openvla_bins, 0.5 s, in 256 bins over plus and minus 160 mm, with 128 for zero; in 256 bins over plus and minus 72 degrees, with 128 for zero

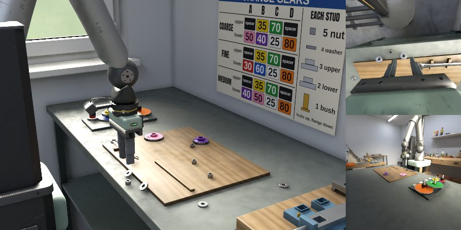R -122 109 1089, 0 95 31, -49 -27 83, 37. Base. Camera 506, -1 -95 -32

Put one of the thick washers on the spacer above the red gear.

129 136 131 128 128 128 85 128 128 128
